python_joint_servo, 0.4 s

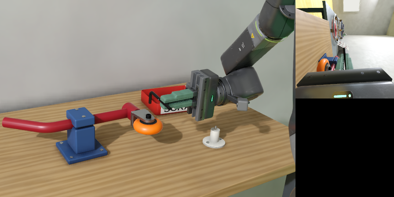R joints 16 35 95 78 102 134, 448 95 159, -1 100 -3, -9 3 100, 6. Torso joints 380. Base. Camera -215 488 476, 82 -43 -37, -45 -89 4
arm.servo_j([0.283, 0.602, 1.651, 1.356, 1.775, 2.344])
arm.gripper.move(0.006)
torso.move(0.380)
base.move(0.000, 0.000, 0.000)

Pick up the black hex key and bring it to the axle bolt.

arm.servo_j([0.273, 0.634, 1.681, 1.374, 1.776, 2.374])
arm.gripper.move(0.000)
